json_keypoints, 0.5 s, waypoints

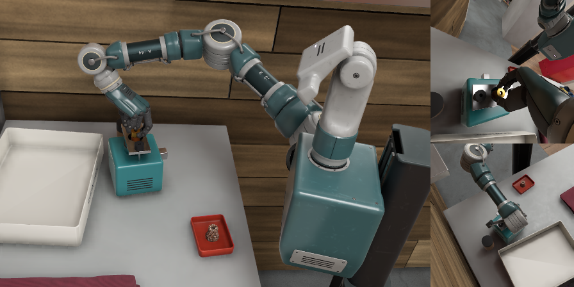R 522 -259 174, -1 0 -100, -100 7 1, 16, tips 14 33 124, 24 63 125, 5 64 125, -10 43 56, -22 42 51. Base. Camera 183 781 953, 9 -80 -59, -98 -19 11
{"arm": {"points": [523.2, -259.3, 294.0, 540.0, -260.2, 173.9, 504.4, -257.7, 174.2], "thumb": [14.0, 32.5, 124.0], "index": [24.0, 63.0, 124.8], "middle": [5.5, 63.5, 125.3], "ring": [-10.4, 42.7, 55.9], "little": [-21.8, 41.6, 50.8]}, "base": [0.0, 0.0, 0.000]}

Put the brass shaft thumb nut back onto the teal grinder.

{"arm": {"points": [523.8, -261.9, 294.1, 527.0, -271.6, 174.1, 518.8, -251.9, 174.2], "thumb": [18.9, 48.2, 119.1], "index": [22.8, 54.1, 122.2], "middle": [5.5, 55.3, 122.0], "ring": [-10.6, 43.0, 55.7], "little": [-21.3, 41.2, 51.0]}, "base": [0.2, -0.1, 0.001]}
